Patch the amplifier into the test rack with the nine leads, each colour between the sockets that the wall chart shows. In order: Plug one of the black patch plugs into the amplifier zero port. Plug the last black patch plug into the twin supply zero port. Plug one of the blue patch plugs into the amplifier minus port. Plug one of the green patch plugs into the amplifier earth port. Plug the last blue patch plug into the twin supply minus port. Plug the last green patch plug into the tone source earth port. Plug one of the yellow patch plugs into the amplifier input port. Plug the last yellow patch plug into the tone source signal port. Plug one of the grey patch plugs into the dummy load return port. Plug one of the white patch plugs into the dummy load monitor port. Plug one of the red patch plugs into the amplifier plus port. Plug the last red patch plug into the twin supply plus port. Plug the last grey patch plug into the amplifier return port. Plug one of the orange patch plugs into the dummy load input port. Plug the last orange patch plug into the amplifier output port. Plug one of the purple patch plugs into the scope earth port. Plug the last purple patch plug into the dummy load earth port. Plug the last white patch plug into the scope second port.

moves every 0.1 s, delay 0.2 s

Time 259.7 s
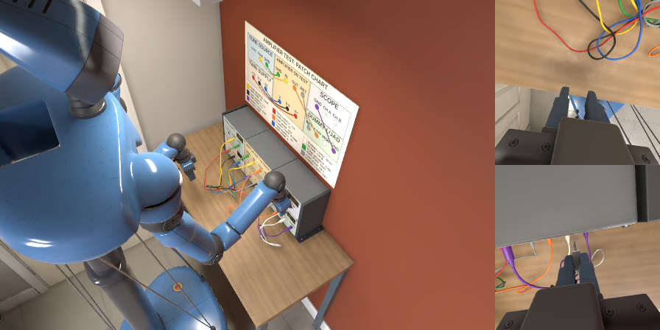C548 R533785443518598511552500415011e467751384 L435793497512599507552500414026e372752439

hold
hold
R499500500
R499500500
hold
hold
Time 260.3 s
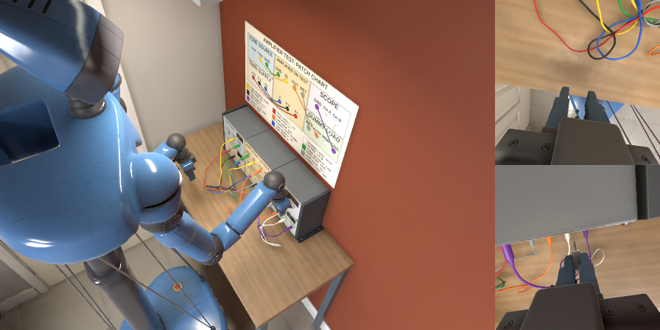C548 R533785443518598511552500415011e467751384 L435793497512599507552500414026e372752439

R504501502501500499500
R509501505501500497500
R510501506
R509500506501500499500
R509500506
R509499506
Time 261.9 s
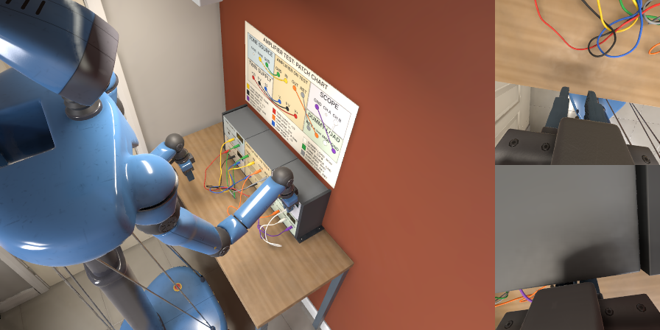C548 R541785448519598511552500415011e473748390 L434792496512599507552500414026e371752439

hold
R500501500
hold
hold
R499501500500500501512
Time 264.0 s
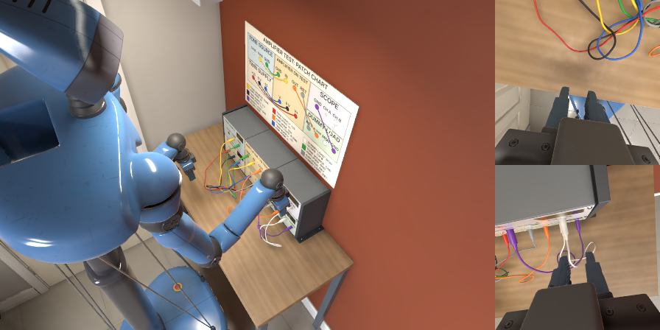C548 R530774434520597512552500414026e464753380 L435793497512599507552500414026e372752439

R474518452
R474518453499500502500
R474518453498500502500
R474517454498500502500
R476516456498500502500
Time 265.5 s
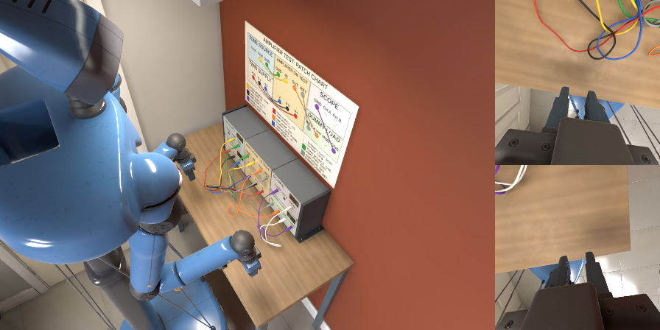C548 R502793385512599507552500415026e421752356 L435792497512599507552500414026e372752439

hold
hold
hold
hold
hold
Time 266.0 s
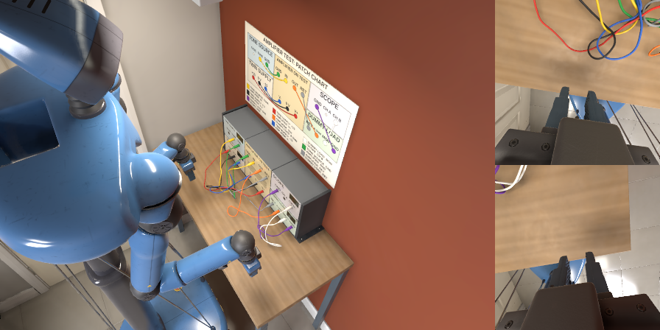C548 R502793385512599507552500414026e421752356 L435792497512599507552500414026e372752439

hold
hold
hold
hold
hold
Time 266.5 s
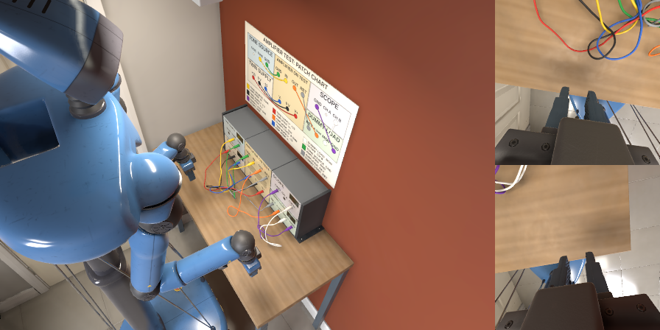C548 R502793385512599507552500414026e421752356 L435792497512599507552500414026e372752439

done
